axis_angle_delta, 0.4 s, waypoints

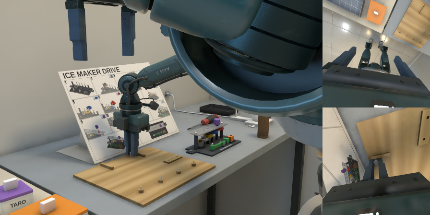R 572 -310 874, 0 0 -100, -98 18 0, 13. L 346 65 1199, 0 0 -100, 0 -100 0, 110. Base. Camera -16 507 1226, 50 -84 -21, -86 -51 -1

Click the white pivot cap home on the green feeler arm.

right position: -0.7 -0.6 6.9; gripper: 0.0
base: 0.0 0.0 0.0
